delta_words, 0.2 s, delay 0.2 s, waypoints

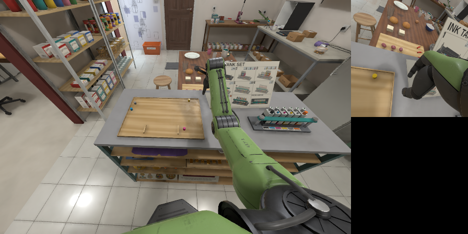R 186 449 620, -13 99 -6, 42 11 90, 18, tips 15 24 124, 16 70 125, 6 43 74, -10 41 66. Base. Camera 584, 0 75 66, 100 0 0

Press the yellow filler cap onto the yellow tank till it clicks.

R left 78 down 48 away 42 tipaway 7 ccw 9 tipleft 2 open 1t500500500i500500501m500500500r500500500 B500500500
